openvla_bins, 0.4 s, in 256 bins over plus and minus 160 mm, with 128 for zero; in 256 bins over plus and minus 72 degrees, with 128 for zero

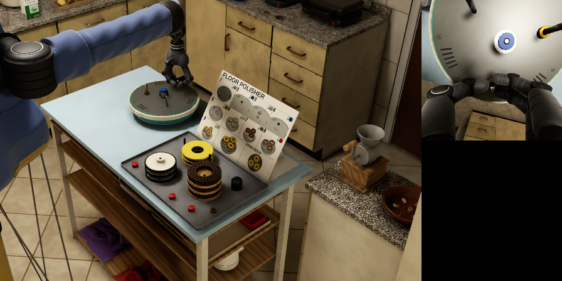R -146 -250 2560, -1 82 57, -82 -34 46, 7, tips 0 -17 159, 15 10 160, -15 15 160. Base. Camera 1393, 1 -81 -58

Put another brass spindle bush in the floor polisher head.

128 140 137 128 128 128 0 128 128 128 128 128 129 128 129 128 128 128 128
